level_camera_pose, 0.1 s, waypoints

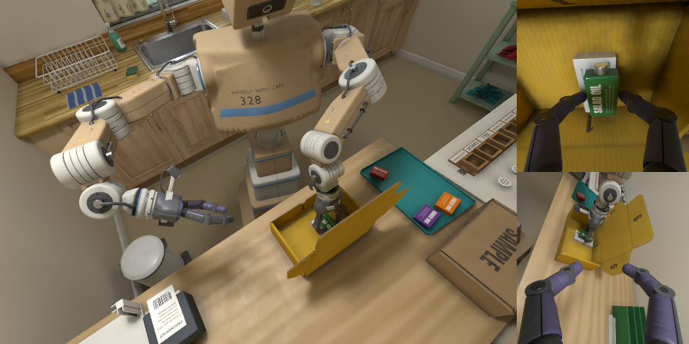R -132 465 236, 86 50 6, 41 -63 -66, 56, tips 0 -37 146, 0 36 147. L 148 711 302, 13 97 -21, 85 0 53, 45, tips 0 31 146, 0 -31 146. Base. Camera 1609, -9 80 60, 99 12 0
R467616309586550506541437434056t500500500i500500500 L537678326513597479585500553045t500500500i500500500 B500500500

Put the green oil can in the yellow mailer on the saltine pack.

Rt500499500 L537678326513597479585500553052t500504500i500497500
